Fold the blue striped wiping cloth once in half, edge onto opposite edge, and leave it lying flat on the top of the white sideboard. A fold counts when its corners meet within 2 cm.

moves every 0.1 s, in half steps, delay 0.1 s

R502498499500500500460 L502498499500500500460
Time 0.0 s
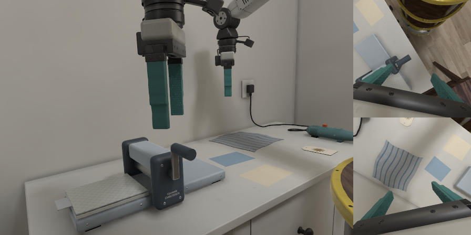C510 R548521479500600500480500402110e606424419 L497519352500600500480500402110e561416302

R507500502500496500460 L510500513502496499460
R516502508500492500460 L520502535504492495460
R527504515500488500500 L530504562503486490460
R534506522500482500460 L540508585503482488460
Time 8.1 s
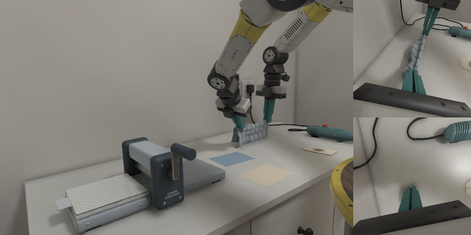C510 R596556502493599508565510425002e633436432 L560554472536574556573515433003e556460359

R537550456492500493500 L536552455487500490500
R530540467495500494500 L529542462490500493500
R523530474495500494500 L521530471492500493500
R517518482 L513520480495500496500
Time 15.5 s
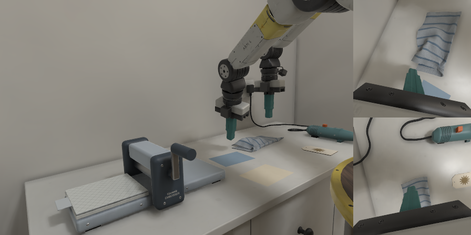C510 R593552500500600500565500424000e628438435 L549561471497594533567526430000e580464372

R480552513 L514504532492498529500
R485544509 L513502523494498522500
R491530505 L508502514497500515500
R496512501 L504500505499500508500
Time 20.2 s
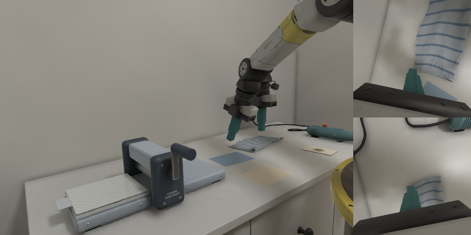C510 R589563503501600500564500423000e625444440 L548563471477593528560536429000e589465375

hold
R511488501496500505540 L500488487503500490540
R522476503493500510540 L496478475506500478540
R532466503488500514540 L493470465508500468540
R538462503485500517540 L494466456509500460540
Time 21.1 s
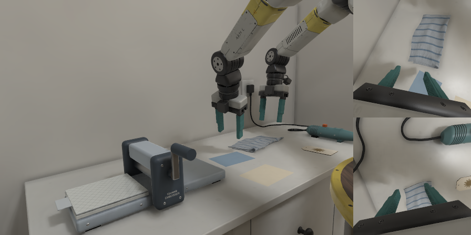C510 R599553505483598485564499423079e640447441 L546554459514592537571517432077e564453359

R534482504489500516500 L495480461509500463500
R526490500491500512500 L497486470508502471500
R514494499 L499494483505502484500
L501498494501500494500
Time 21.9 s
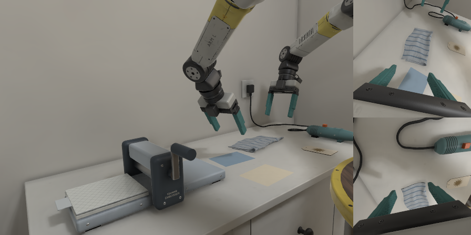C510 R607549506471593476564500423089e647454443 L544549451540581543574500432090e546455348

L516506521505506496500
L524520534507510492500
L530532545508512491500
L532544551510514490500
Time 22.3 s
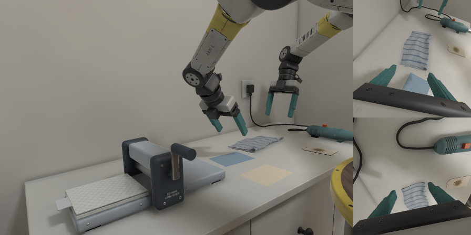C510 R607549506471593476564500423089e647454443 L549553459547577543568499427090e546465353

R500498497 L531550550510514490500
L525548539510510493500
L519534528508506494500
L510516513505504496500
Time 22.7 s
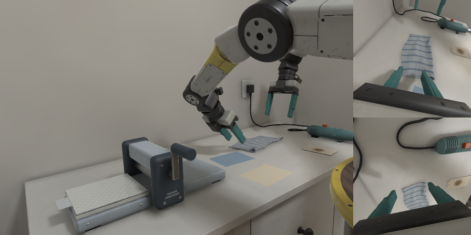C510 R607549506471593476564500423089e647454443 L553563467555572543562500422052e546480360

L504504502
hold
L502498496
hold
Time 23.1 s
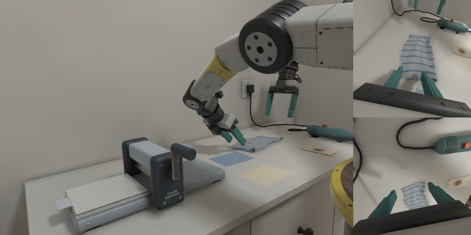C510 R607549506471593476564500423089e647454443 L554564468556571543561500421052e546485362

hold
L503508500
L504518502
L504520502
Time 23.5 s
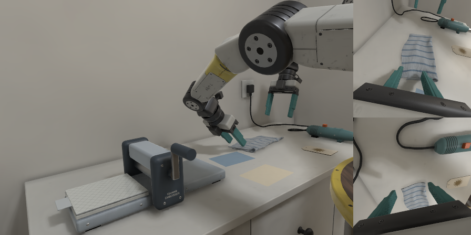C510 R607549506471593476564500423089e647454443 L554567469556570543561500421052e547487362

L502516499
L502510496
hold
hold
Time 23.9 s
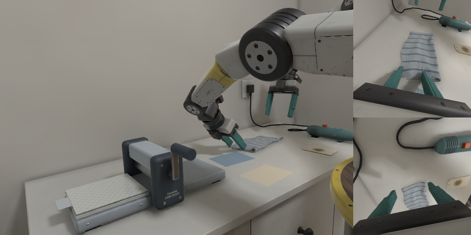C510 R607549506471593476564500423089e647454443 L554569469556570544561500421052e547489363

L502502496498500501492
hold
hold
hold
L502502496500500500492
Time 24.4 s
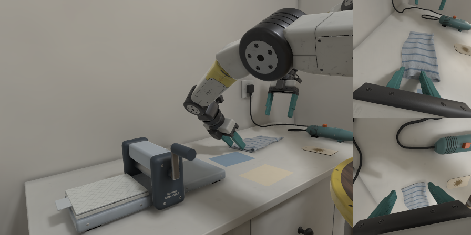C510 R607549506471593476564500423089e647454443 L554569469556571543561500421044e547489363

hold
L502502496500500500496
hold
hold
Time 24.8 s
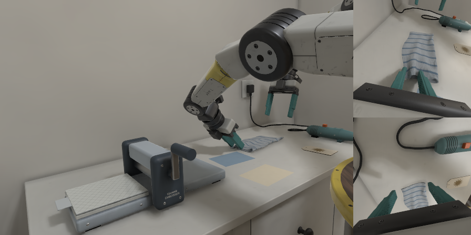C510 R607549506471593476564500423089e647454443 L554569469556570544561500421033e547489363

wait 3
L502496496
L502490496
L499478496
L497468492
L490460480
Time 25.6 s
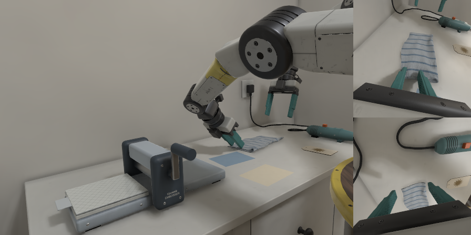C510 R607549506471593476564500423089e647454443 L554566469556570543561500421033e547486362

L481452469
L473448458
L468450452
L469460453
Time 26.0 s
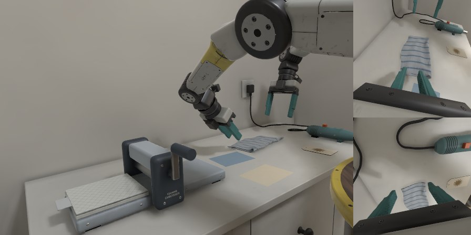C510 R607549506471593476564500423089e647454443 L549556462556570544561500421033e542474355

L476472463
L489484479
hold
hold
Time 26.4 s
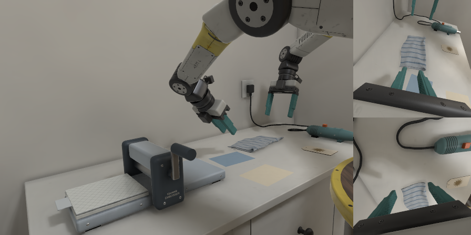C510 R607549506471593476564500423089e647454443 L544551456556570544561500421033e540470351

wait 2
L500498497500500500540
L500498497500500500540
L503498498500500500540
L503498498500500500540
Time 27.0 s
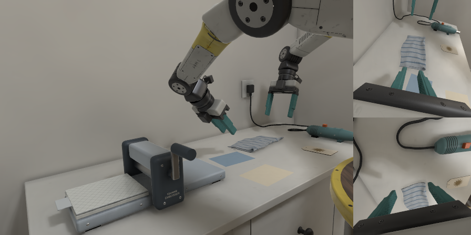C510 R607549506471593476564500423089e647454443 L544551456556570543561500421033e540471351

L502498499500500500540
L500498497500500500537
hold
hold
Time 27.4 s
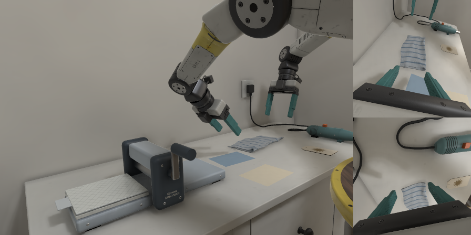C510 R607549506471593476564500423089e647454443 L544551456556571543561499421073e540471351

hold
hold
hold
hold
R505476494e505496496 L498476494
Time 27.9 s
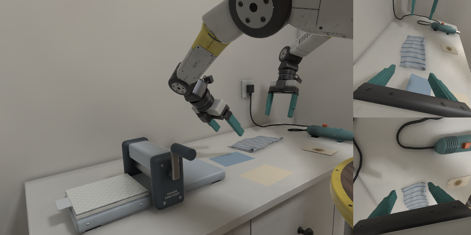C510 R607549506471593476564500423089e647454443 L544551456556570543561499421095e540471351

R510454487 L494454492
R513440485 L491440489
R511442484 L493442488
R509464488 L495462491
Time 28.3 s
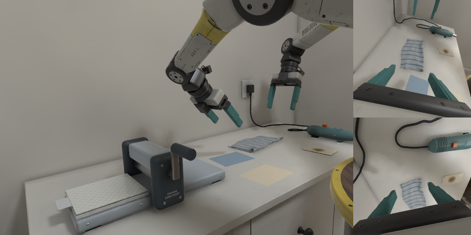C510 R609540504471593476564500423089e649449439 L542541454556571543561500421095e540466349

hold
hold
hold
hold
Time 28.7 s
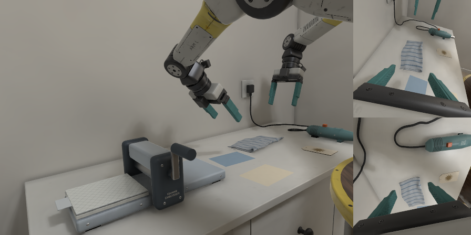C510 R610537503471593476564500423089e649447438 L542538454556571543561499421095e541464348

hold
hold
hold
L503498498
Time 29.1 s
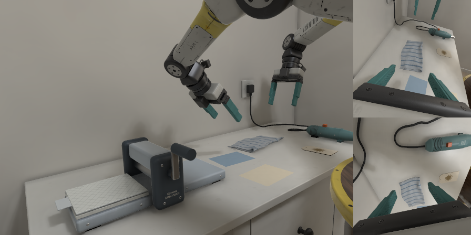C510 R610537503471593476564500423089e649447438 L542538454556570543561499421095e541464348

hold
hold
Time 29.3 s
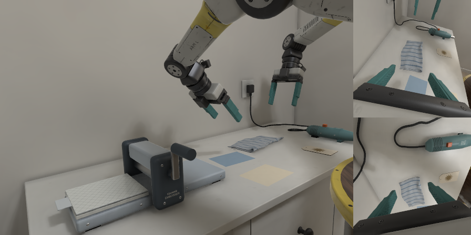C510 R610537503471593476564500423089e649447438 L542538454556570543561499421095e541464348

hold
hold
hold
hold
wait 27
done
